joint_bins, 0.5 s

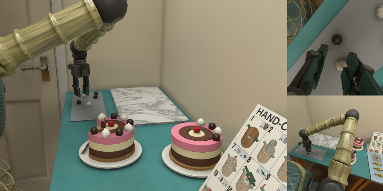R joints 119 24 63 122 107 65 -7, 552 37 68, -1 -1 -100, 100 9 -1, 35. Torso joints 593. Camera 105 -1199 481, 53 79 -32, 83 -55 2

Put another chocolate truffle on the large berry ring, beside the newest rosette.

124 118 130 126 124 125 138 79 128
